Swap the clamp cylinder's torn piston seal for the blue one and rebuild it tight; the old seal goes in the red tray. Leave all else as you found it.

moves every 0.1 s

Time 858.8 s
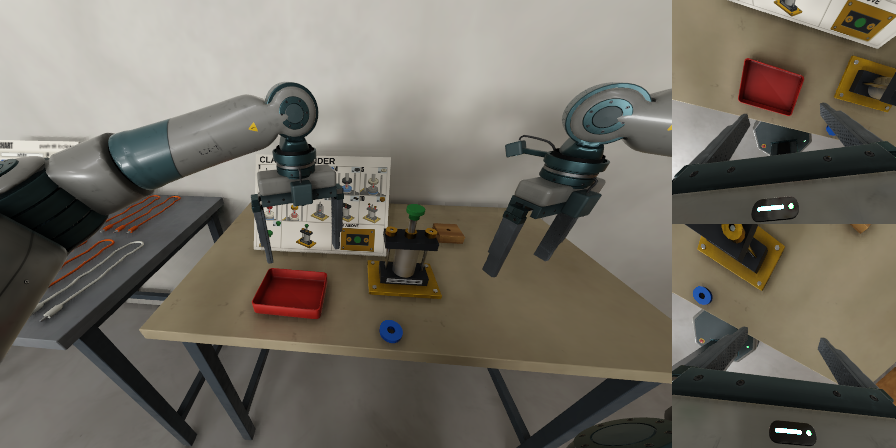C533 R587578334500600500594500533128e650520279 L482578343500600500594500533128e407533310 E481532

R499499499 L499499499
R499497499 L499497499
R500492499e500493501 L500492498e501494501
R500484498e500486501 L500485498e501486501
R500477498e500478501 L500477498e501478501
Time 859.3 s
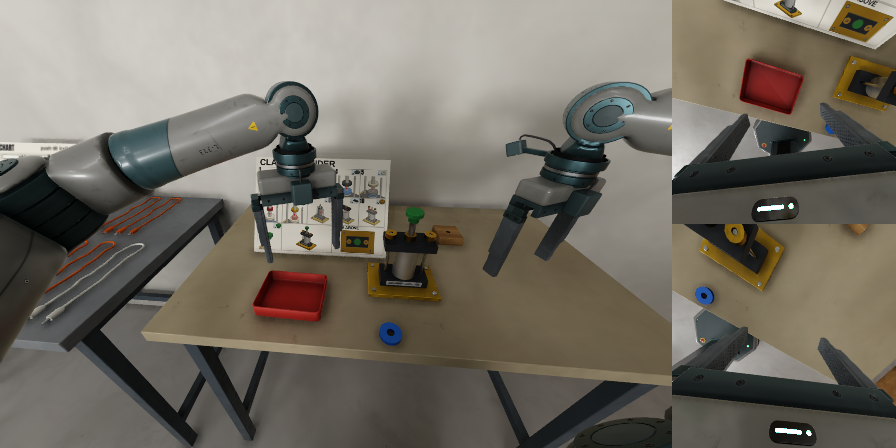C533 R587578334500600499594500533128e650520278 L482577343500600500594500533128e407533310 E481532

R499471498e499474501 L499471498e502474500
R499468499e498472501 L499468499e502473500
R499470499e499473501 L499470499e502474500
R499473498e500475501 L500473499e502475501
R500475498e500476502 L500475499e501476501
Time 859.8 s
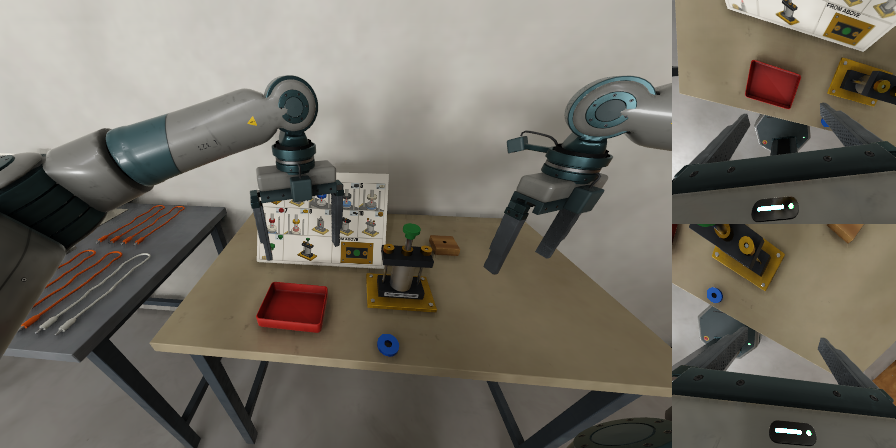C533 R587576334500600500594500533128e650520278 L482576343500600500594500533128e407533310 E481532

R500473498e500475502 L500474499e501475501
R500471499e499473501 L499472498e501474500
R499474499e499475501 L499474498e501476500
R499477498e500478502 L499477498e501479501
R499477498e500477502 L499477499e501478501
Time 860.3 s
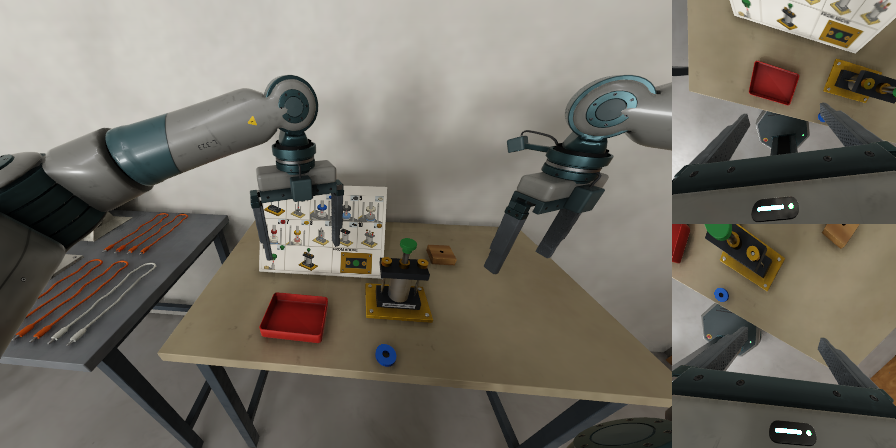C533 R587576334500600499594500533128e650520278 L482576343500600500594500533128e407533310 E481532

R499474499e500475502 L499475499e501476501
R499474499e500475502 L499474499e501475501
R499477498e501477502 L499477498e500478501
R500484498e501484502 L499484498e500484501
hold
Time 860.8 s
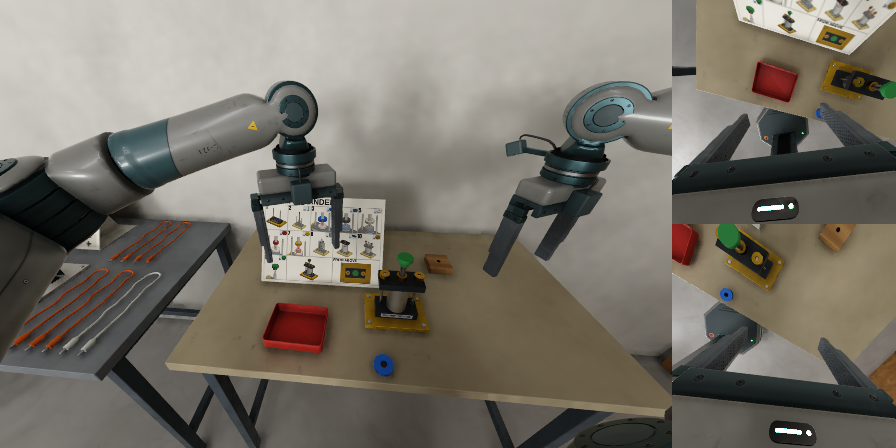C533 R587578334500600499594500533128e650520278 L482577343500600500594500533128e407534310 E481532

hold
hold
hold
R499498498
hold
B500499498
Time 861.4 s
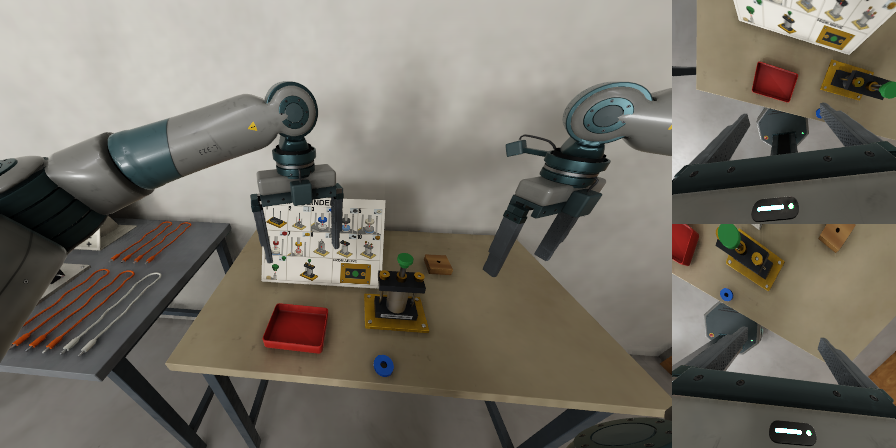C533 R587578334500600499594500533128e650520278 L482577343500600500594500533128e407533310 E481532

B499495489
B497487473
B494479457
B493472444
B491468435
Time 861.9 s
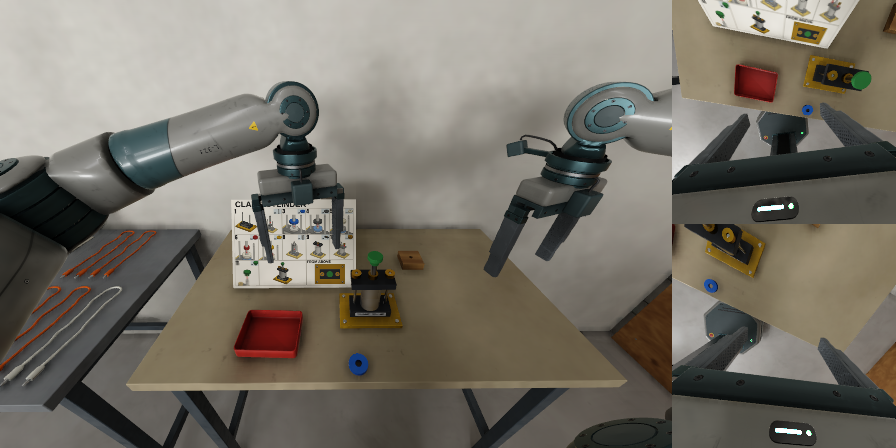C533 R588578334500600499594500533128e652520278 L482577343500600500594500533128e408533310 E481532

B491466430
B490467431
B491470436
B493475445
B495481459
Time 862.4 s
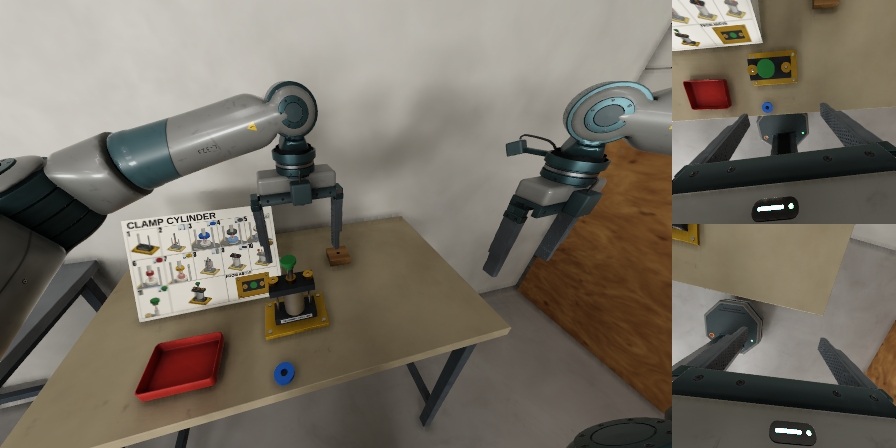C533 R587578334500600500594501533128e649520278 L481577343500600500594501533128e405533309 E481532

B497489475
hold
hold
hold
hold
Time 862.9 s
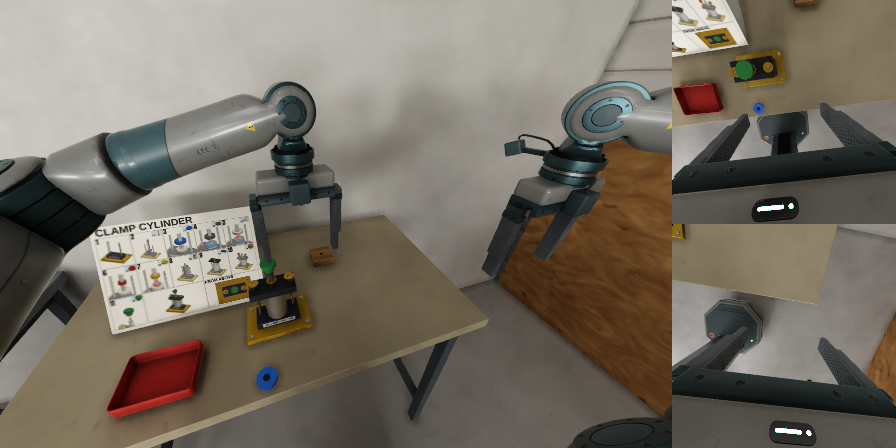C533 R587577334500600499594500533128e651519278 L481577343500600500594500533128e407533309 E481532

hold
hold
hold
hold
hold
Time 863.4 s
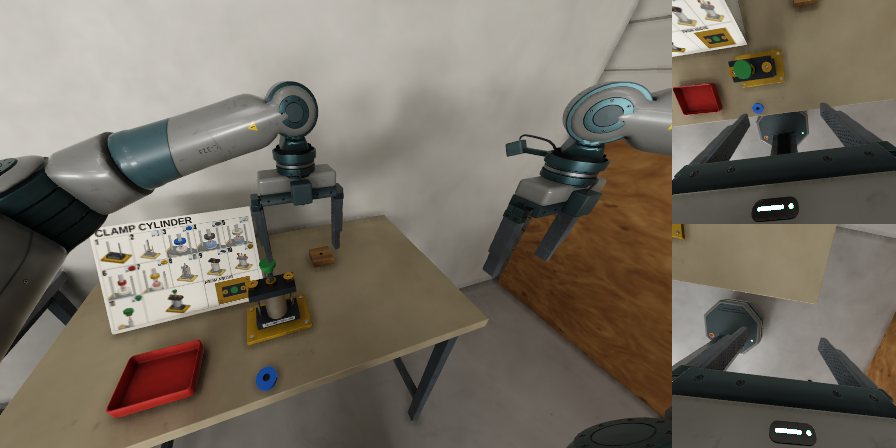C533 R587578334500600499594500533128e650520278 L481577343500600500594500533128e406533310 E481532

hold
R501500499500501501500
R501501499500502501500
R501502499500503502500
R500503499500504502500
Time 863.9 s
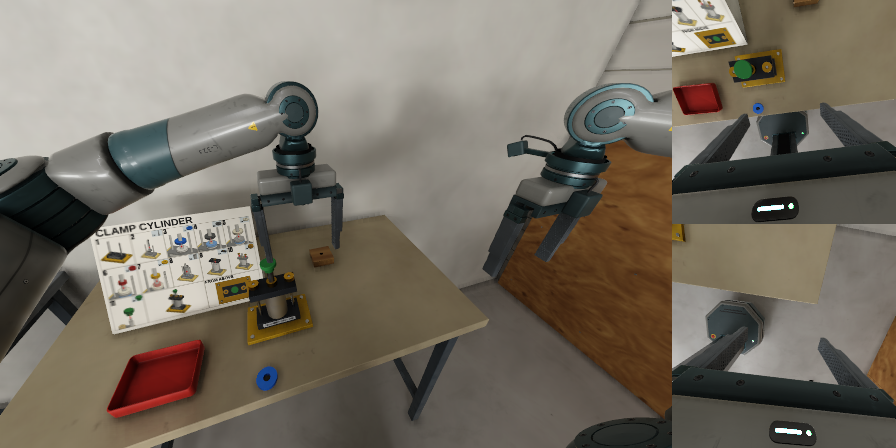C533 R587578334499600499595501531128e651521278 L482577343500600500594500533128e407533310 E481532

R500505499500506503500
R500506500499507503500e505516503
R500508500499508504500e506522504
R499509501499508505500e505523505
R497510501498509505500e506524505
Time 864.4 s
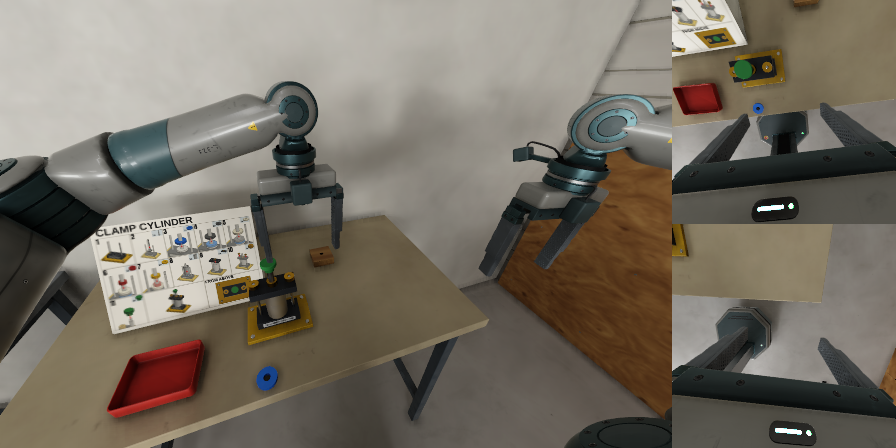C533 R588581335494600499597507522128e653529278 L482577343500600500594500533128e407533310 E481532

R496510501498510506500e505526506
R494512502497510506500e504528509
R492513503497510506500e503530511
R490513505497510506500e502533514
R487513506497511506500e500532516
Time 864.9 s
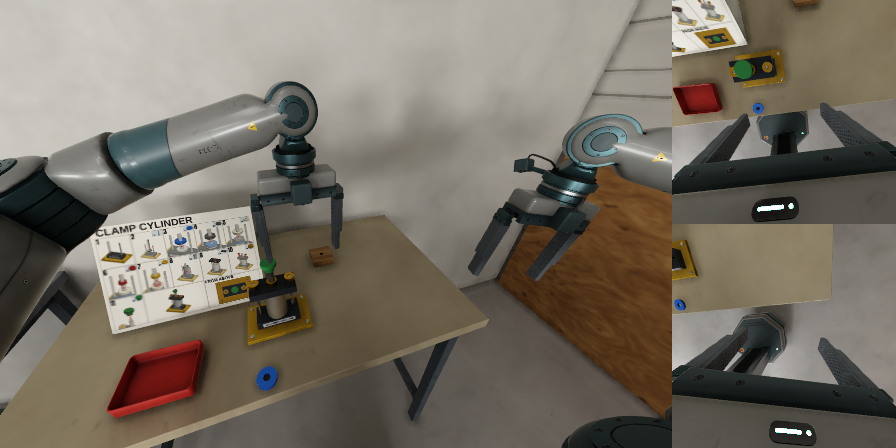C533 R585587337483598496598517505128e655540281 L482577343500600500594500533128e407533310 E481532

R484513507496510505500e498533521
R481513507496510505500e496532524
R478512508495509505500e493531526
R476510509495509504500e491528528
R474509509495508503500e488526530
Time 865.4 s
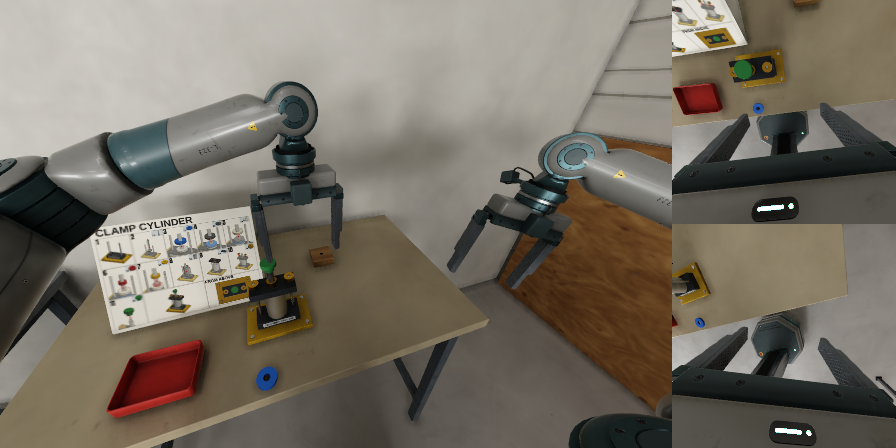C533 R578593340475597493596524490128e653554291 L481577343500600500594500533128e407533310 E481532

R472507509496507502500e486522532 Le501500500
R470506510496507501500e485518534
R468503510496507500500e482515536 L500499498
R466501511496507499500e479510538
R467499510497506498500e479504536
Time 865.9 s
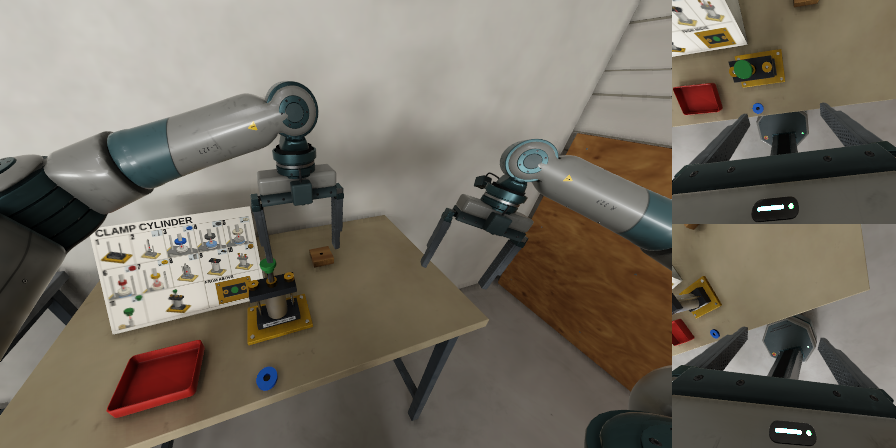C533 R564596346472595489594525476128e646561305 L482577343500600500594500533128e407533309 E481532

R468497510497505498500e477499535
R469495509498505497500e476495534
R471494508499505496500e475492533
R472493508500505494500e475489531 Le502502501
R474492508500506494500e475486529 Le502503501
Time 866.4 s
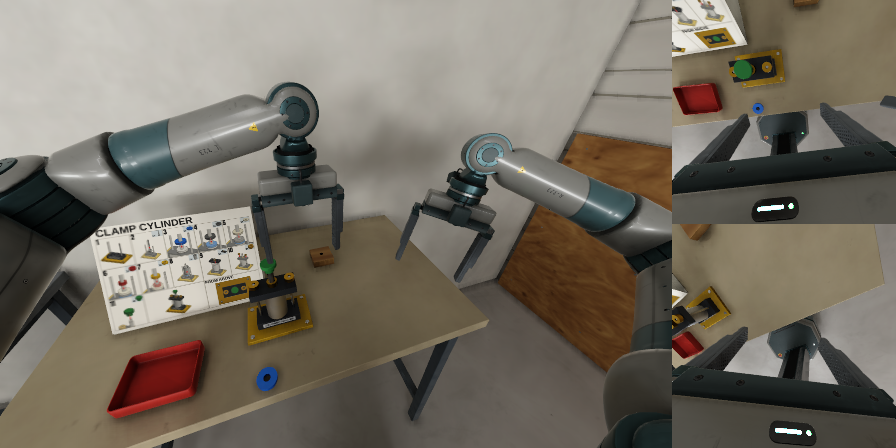C533 R552595350476596487593519468128e635559320 L482578343500600500594500533128e407533309 E481532

R476490507501506493500e476483526
R478490506502505493500e477481523
R480489506503505493500e477479521
R483488506503505493500e479479518
R485488505503505493500e480479516
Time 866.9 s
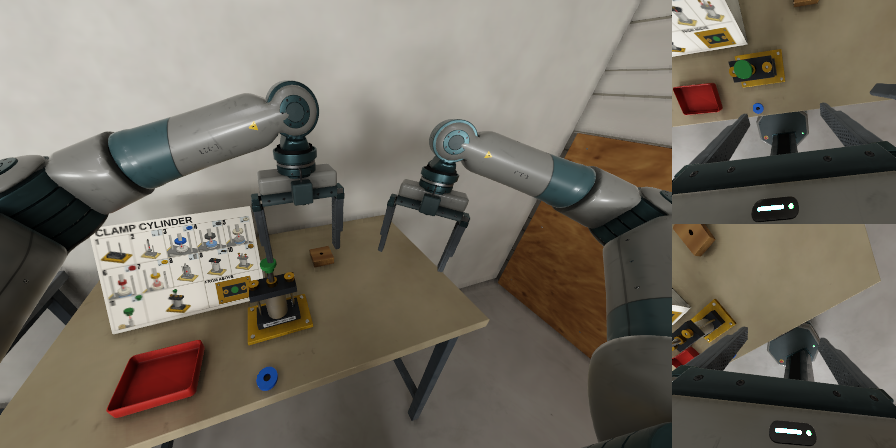C533 R541591354487599491591509460128e625550330 L482577343500600500594500533128e407533309 E481532

R487489505503505494500e481478513
R488489504503505494500e483479511
R490490504503505495500e485482509
R492490503503504495500e486484508
R494491503503504495500e487486507
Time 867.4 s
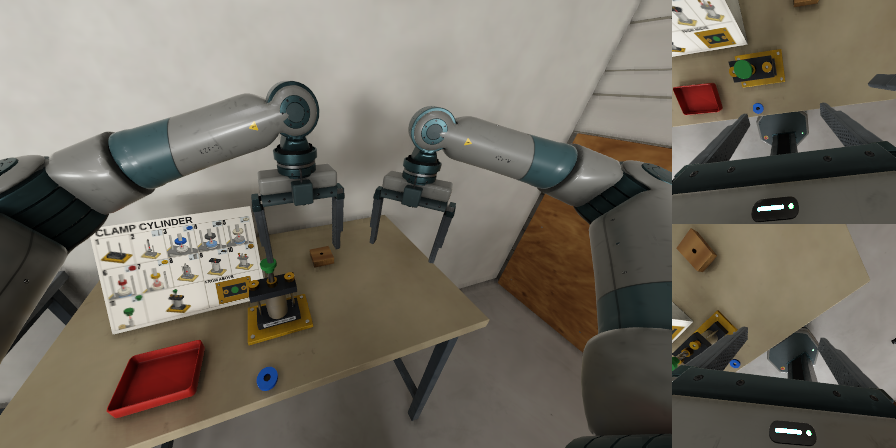C533 R537587356495600496589502454128e618541335 L482577343500600500594500533128e407533309 E481532

R495492502503503496500e490488505
R496494501503502497500e493490503
R497495500502502498500
hold
hold
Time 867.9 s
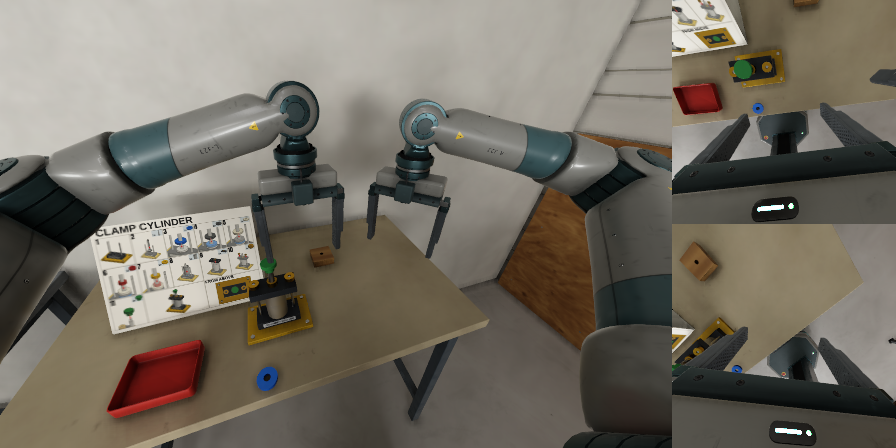C533 R535584357500600500587500450128e615537336 L482577343500600500594500533128e407533309 E481532

hold
hold
hold
R499498498
R499498497
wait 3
E501501
E516509
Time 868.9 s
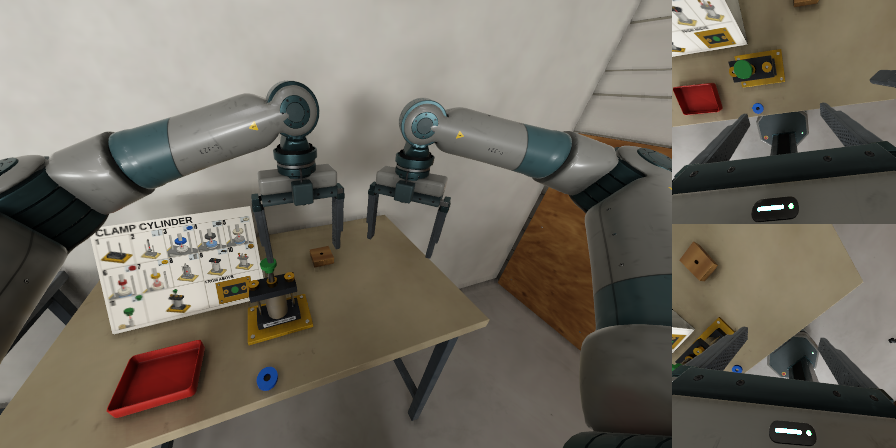C533 R535584357500600500587500450128e615536336 L482577343500600500594500533128e407533309 E481532

E545525
E578543
E603556
E609559
E594551
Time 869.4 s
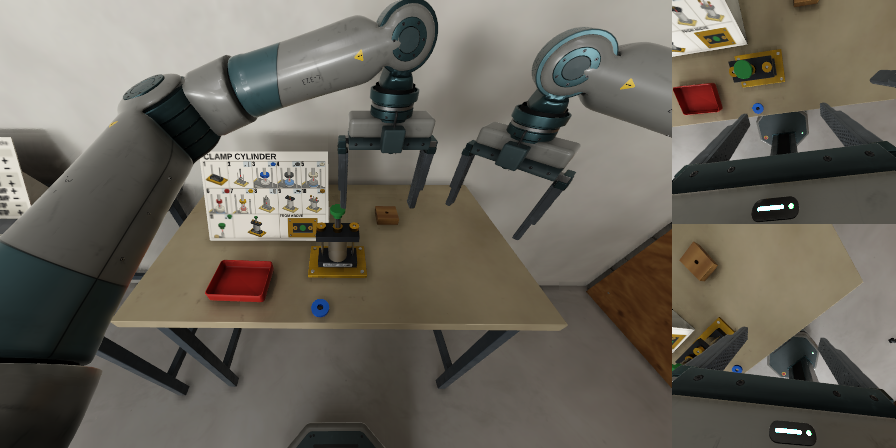C545 R581579336500600500562500421128e647532287 L526573343500600500600500495128e445528340 E503544

E562534
hold
hold
hold
hold
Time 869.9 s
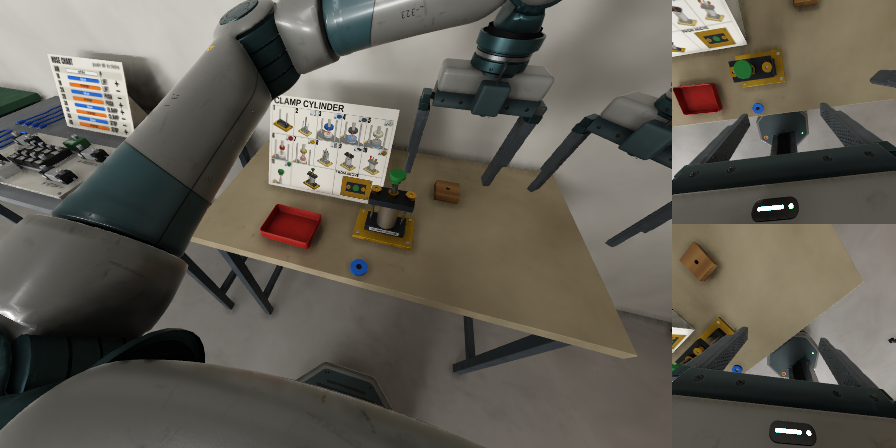C551 R602577318500600500544500410128e656529256 L550570336500600500597500474128e470526350 E516551

hold
hold
R497501500500504500460 L495501505500504500460e495495500
R496503502500510500460 L492503512500509500460e488492501
R495506503500516500460 L487505520500515499460e482490502
R495508505500519499460 L485506525500519499468e480493503
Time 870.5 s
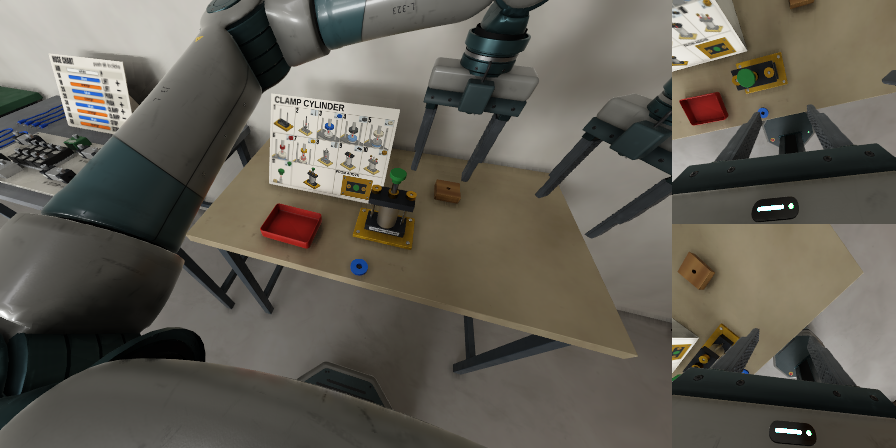C551 R601579319500600500531500405073e656529256 L547572340500600500593500462068e466523350 E516551

R494509505500521499460 L484506528500521500500e482500504
R494509505500522500477 L484506529500521500500e484506505
R495509505500523500500 L484507529500521500500e484504504
R495510505500523500500 L484508528500521500500e483500503
R494510506501522500500 L484507528501521500500e485499502
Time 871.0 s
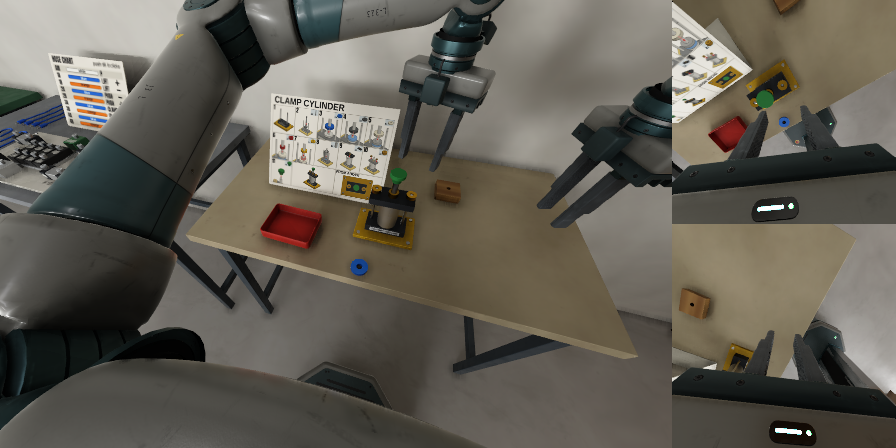C551 R599583321500600499497499400036e655530259 L541575353500600499575499434060e458523352 E516551

R494509505501522500500 L484507527501520500500
R494509505500522500500 L486511523500518500500
R495509505500522500500 L489515518500514500500
R495510506500522500500 L493519511
R495509505501522500500 L496519505501504500500
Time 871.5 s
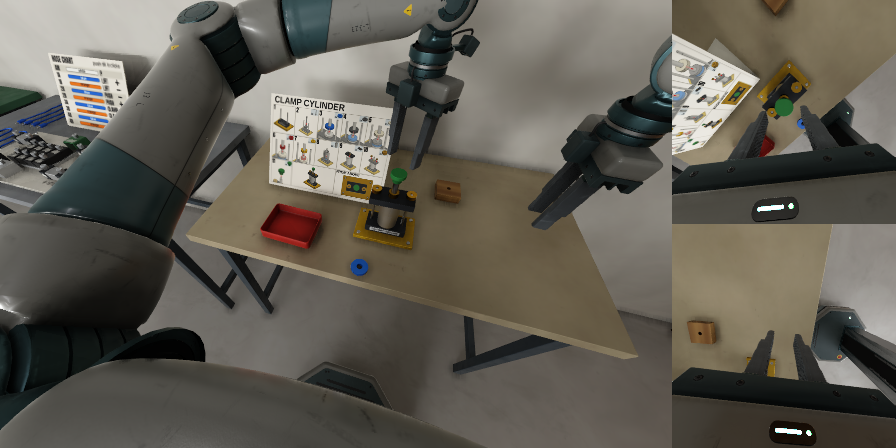C552 R598588324500600499464500407036e654531261 L536582362500600499559499419060e453527353 E516551

R494509505500522500500e497499507 L498514500
R494509505500522500500
R494509505500522500500
R494509505501522500500
R494509506501522500500
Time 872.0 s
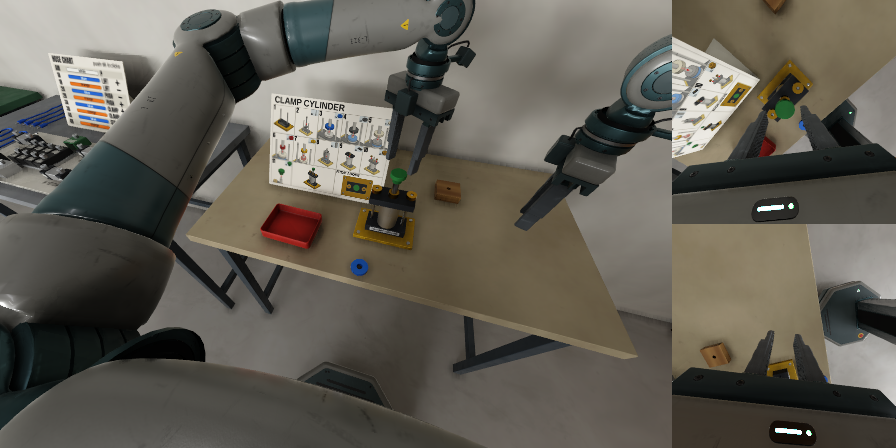C551 R596593327500600500434500425036e653531264 L536584362500600500559500419060e452529354 E516551

R494509506500522500500
R494509505500523500500
R494510505500522500500
R495509505500522500500
R495509505500520500500
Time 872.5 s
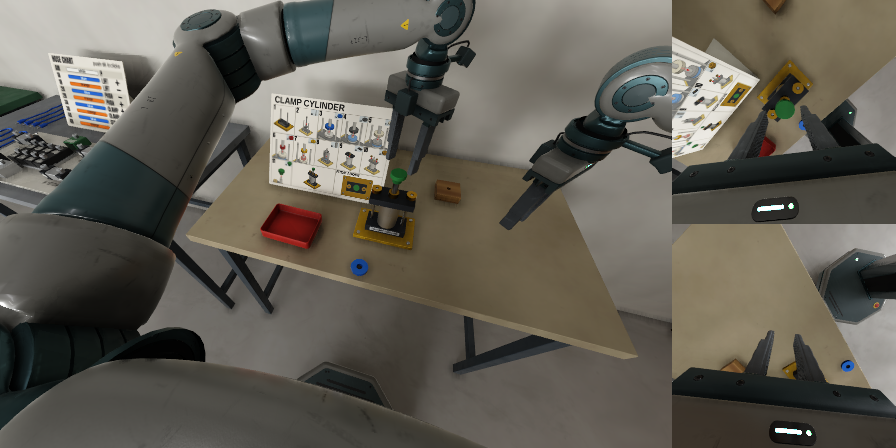C551 R594597329500600499413499451036e652532267 L536584362500600500559500419060e452529354 E516551

R496507504500517499500
R496505502500512499500e497500506
R497502501501507500500e498499503
hold
hold
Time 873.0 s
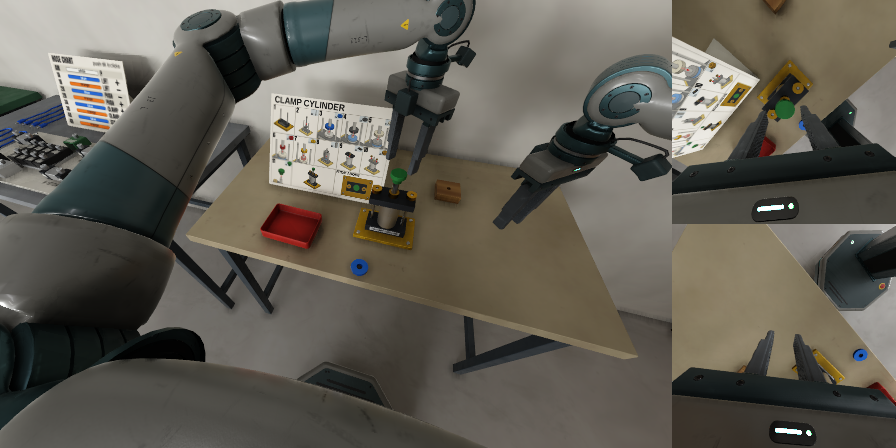C552 R593599330500600500407500464036e651532268 L536584362500600500559500419060e453529354 E516551

hold
hold
hold
L497498499
hold
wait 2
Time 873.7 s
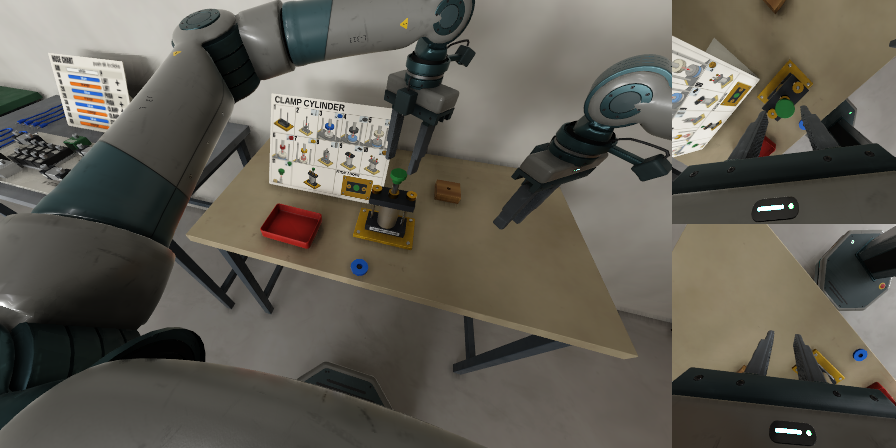C551 R593599330500600500407500464036e651532268 L536584362500600500559500419060e452529354 E516551

L499507498
L499514497
L499520497
L499521498
L499519499
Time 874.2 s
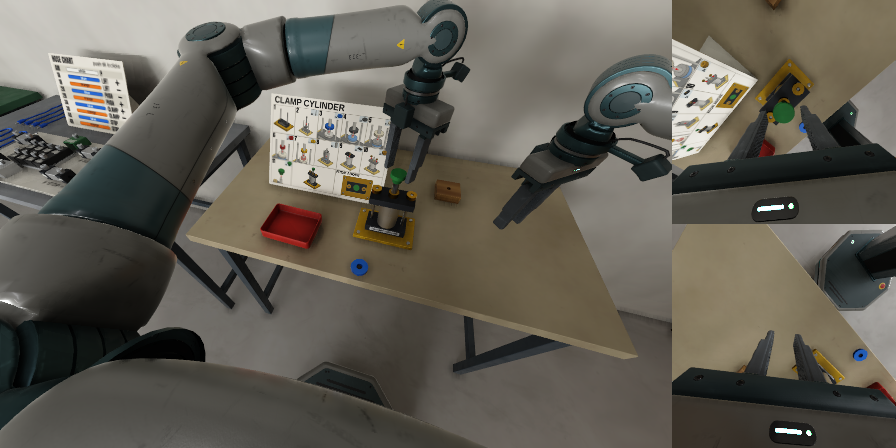C551 R593599330500600500407500464036e651532268 L536591362500600500559500419060e452533355 E516551

L499517499
L499511499
hold
hold
hold
L498499499500500500460
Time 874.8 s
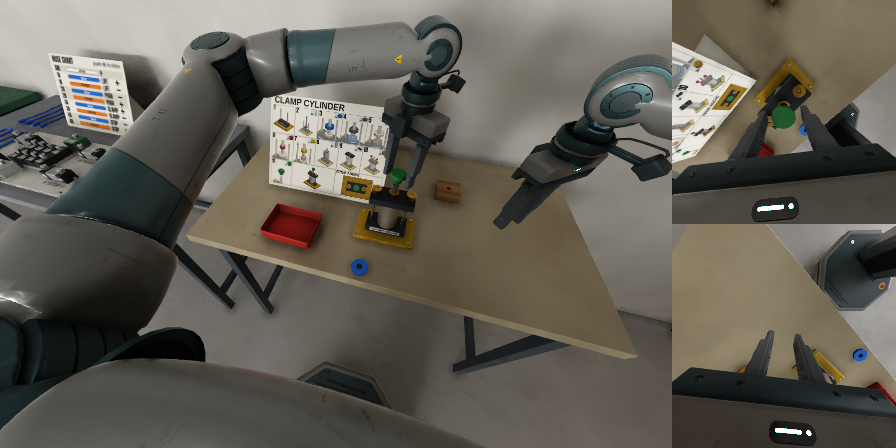C551 R593599330500600500407500464036e651532268 L536595361500600500559500419060e452535355 E516551

L498499499500500500460
L498499499500500500460
L499499499500500499490
L499499499500500500490
L499499499500500500490
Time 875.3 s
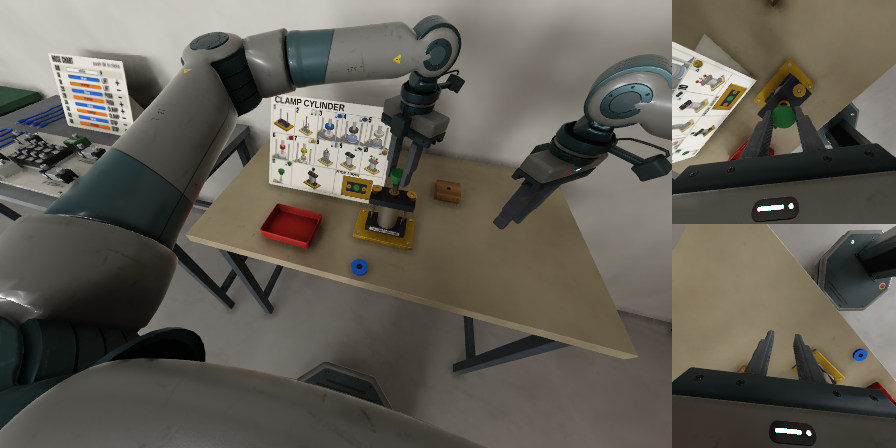C551 R593599330500600500407500464036e651532268 L536595361500600500559500419038e451536355 E516551

hold
hold
hold
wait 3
L499489499
L499479499
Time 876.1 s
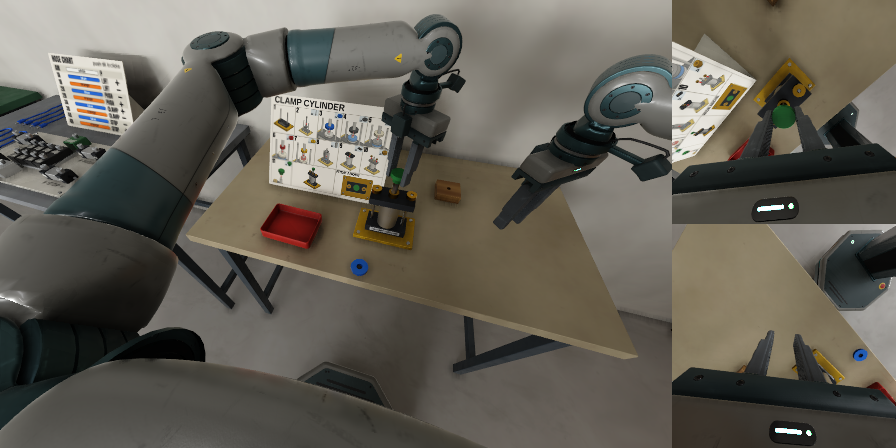C552 R593599330500600500407500464036e651532268 L536594361500600499559500419038e452535355 E516551

L499473499
L498472499
L497470499
L495467501
L488472502500498500500
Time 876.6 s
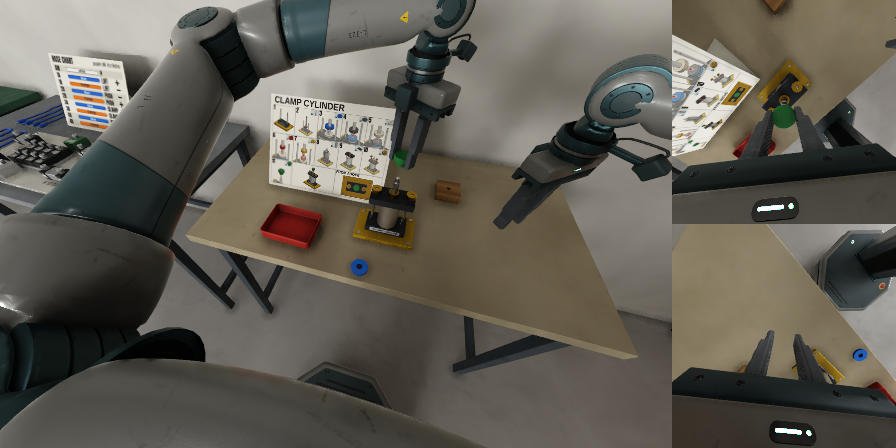C551 R593599330500600500407500464036e651532268 L536581362500600500559500419038e452528354 E516551

L478488505500497500500
L465505509500495500500
L454519512500494500500e457512504
L446528513500493500500e449517503
R497498500 L442530513500492500500e447520501
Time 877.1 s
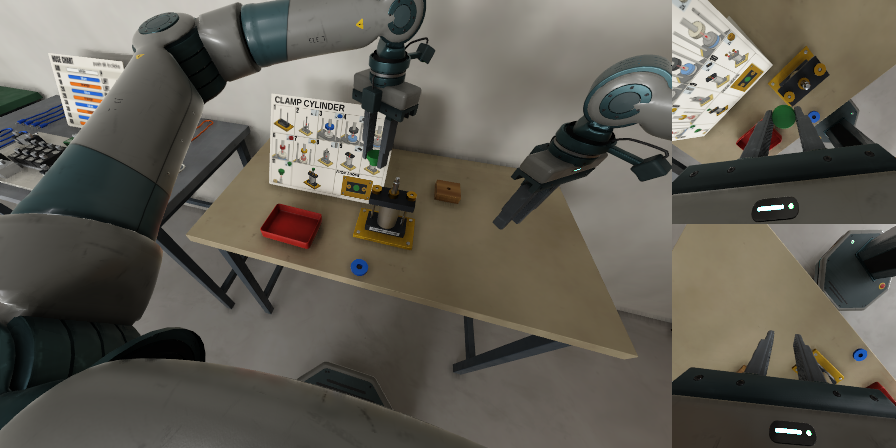C552 R593600331500600500407500464036e651532268 L521585366500600500564500424038e437530354 E516551

R493498502500505500500 L442531513499492500500e445522498
R487497506500510500500 L442531514499492500500
R480497511500516500500 L442531514500492500500
R475496515500520499500 L441532514500492501500
R472496517500522499500 L441531514500492501500
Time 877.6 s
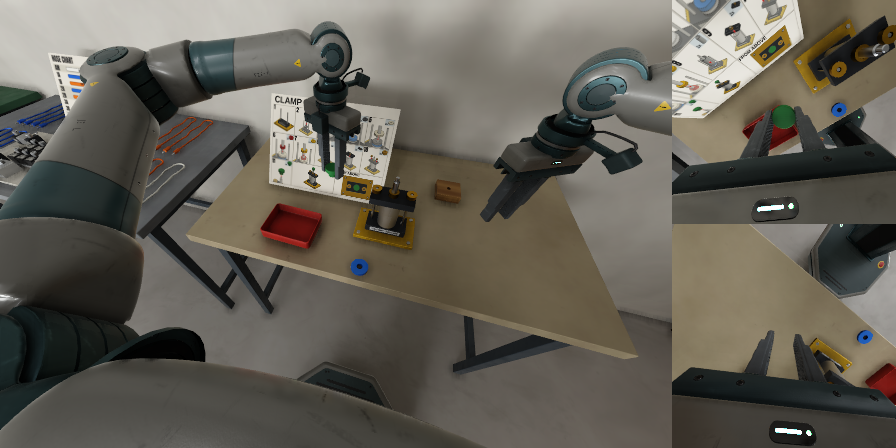C551 R586598335500600500401500484036e647531274 L493600373500600500574500433038e413539352 E516551

R471495516500523500500 L442531514500492500500
R471496516500523500500e479491527 L443530514500492500500
R472496516500523500500 L443531514500492500500
R472496516500523500500 L443531513500492501500
R472496516501523500500 L442531514501492501500e460514479
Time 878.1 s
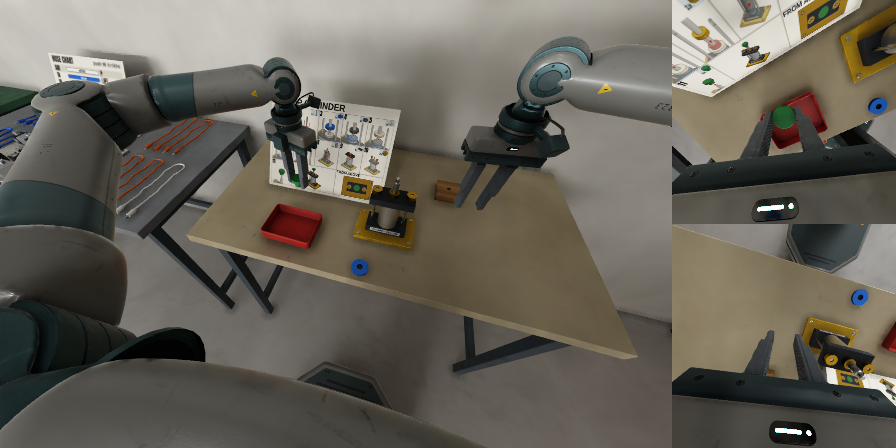C552 R573597342500600499402500520036e638527286 L468615379500600499582499443038e392548344 E516551

R472496516501523500500 L443530514501492500500e463512480
R473496516501523500500 L443530514501492500500
R473496516500523501500 L443531513500492500500
R473496517500523501500 L443531513500492500500
R473496517501523500500 L445531514500492500500
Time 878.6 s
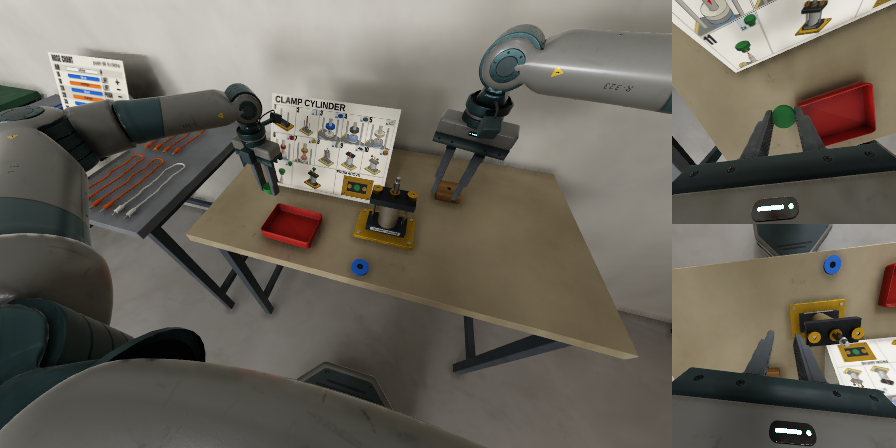C552 R561596350500600499415500553036e628524295 L442629385501600499588499453038e376554334 E516551

R473496516501523500500 L450532512500493501500
R473496515501522500500 L463534509501495501500
R474497515500521500500e473493518 L478533505501497501500
R479501513500518500500 L491526501
R484507510501515500500 L498517500
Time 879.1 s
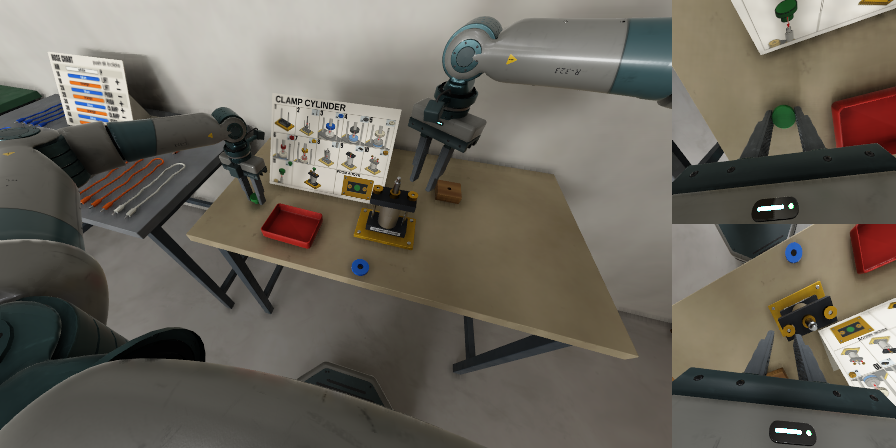C552 R550595357500600499436501577036e617521303 L429643389500600499591500459038e371560328 E516551

R490514505501509501500 L501508499
R496518502
R499514500500501500500
hold
hold
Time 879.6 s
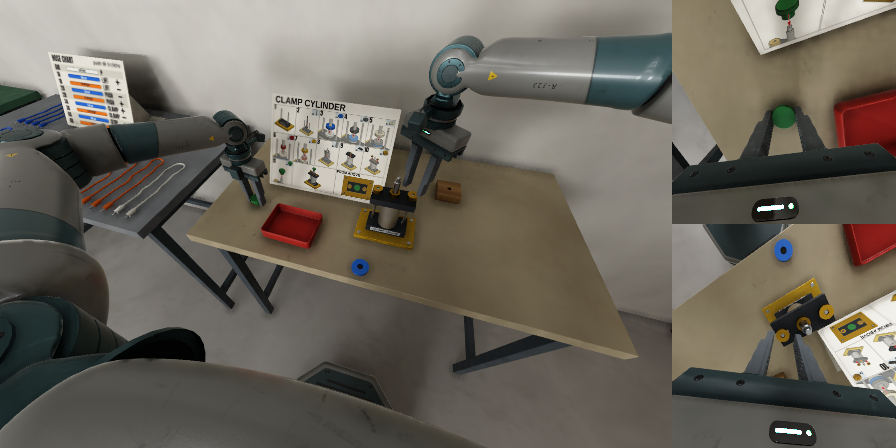C552 R548601359500600500441500581036e614524306 L429644389500600500591500459038e371560329 E516551

hold
hold
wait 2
R503499498
hold
hold
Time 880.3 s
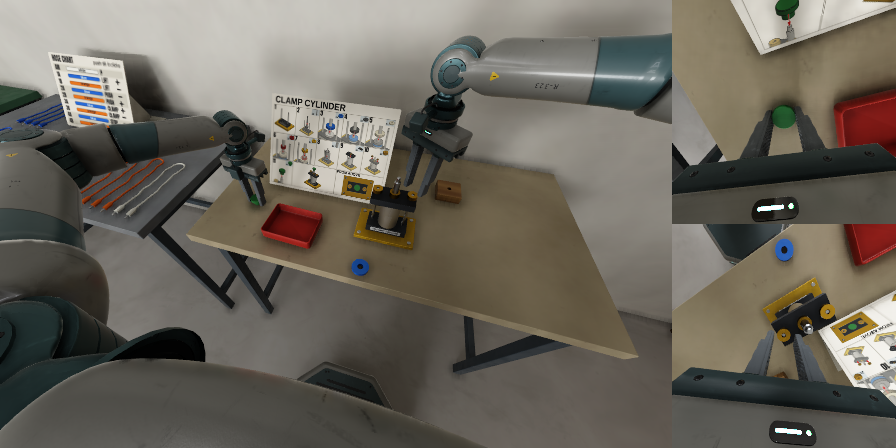C551 R548601358500600500441500581036e615524306 L429644389500600500591500459038e371560329 E516551

R502500499
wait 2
R500507499
R500515499
R500520499
R501519499
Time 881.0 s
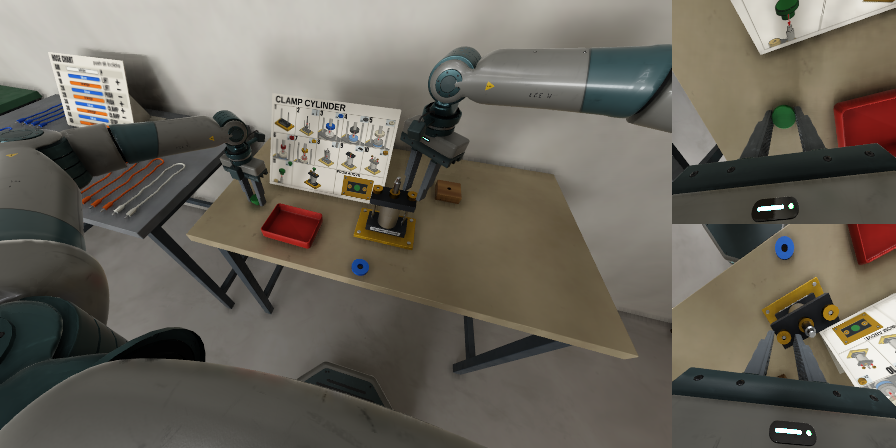C551 R548605358500600499441501581036e615526306 L429644389500600500591500459038e371560329 E516551

R501512499
hold
hold
hold
R501500499500500500464 L501500498500500500522
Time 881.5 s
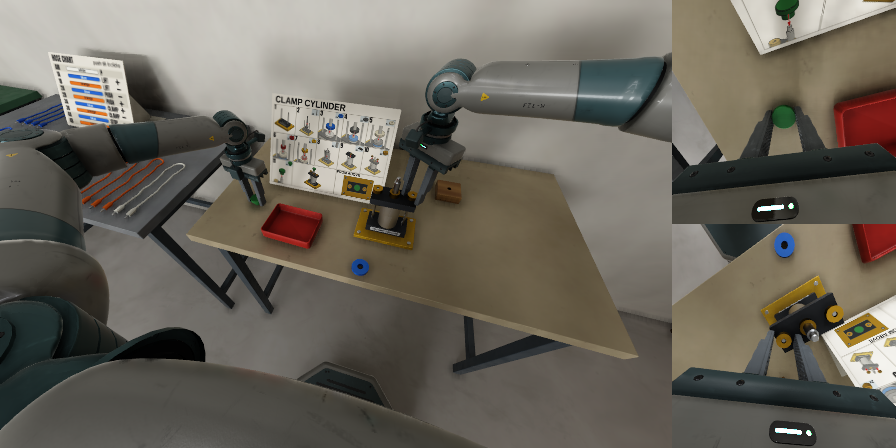C551 R548608358500600500441500581036e615528307 L429644389500600500591500459038e371560329 E516551

hold
hold
hold
R500499499501489500500
R500499499501468500500 L501499499
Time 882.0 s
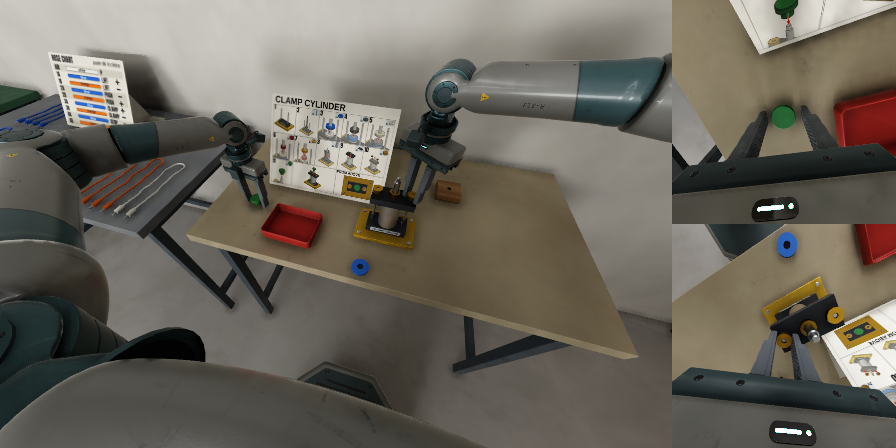C552 R548609358500600500435501576026e615528307 L429645389500600500591500459060e371561328 E516551

R500499499500449501500 L501492499
R500499499500439501500 L501481499
R500499499500437501500e500509502 L505466497500501500500
R501499499500437500500 L512456492500504500500e501483502
R501499499500437500500 L521452487500508500500e504480505
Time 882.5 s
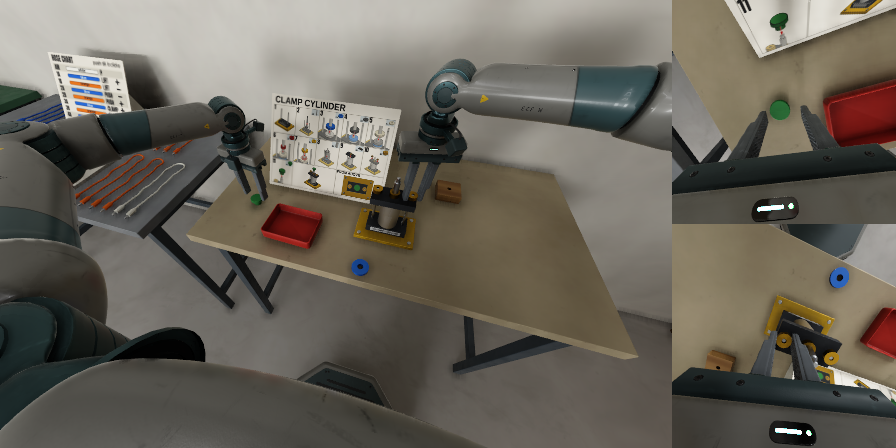C552 R548609358500600500400500494026e616532307 L432634387500600500590500456060e371558328 E516551

R501499499500436500500 L528453482500511500500
R501499499500436500500 L533456479500513500500
R501499499500436500500 L536456478500514500500
R501499499500437500500 L537457477499514500500
R501499499500437500500e499506502 L537458477499514500500
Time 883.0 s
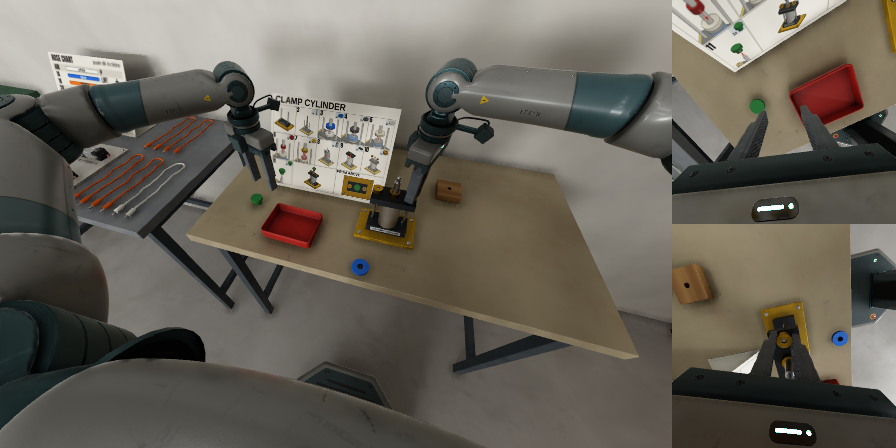C552 R548608358500600500449500414026e616535307 L446613379500600500579500439060e374549332 E516551

R501499499500437500500 L539460476499514500500
R501499499500436500500 L541464474500515500500
R501499499500436500500 L543471473500515500500
R501499499500436500500 L544478473500514500500e529487518
R501499499500437500500 L539486475499512500500
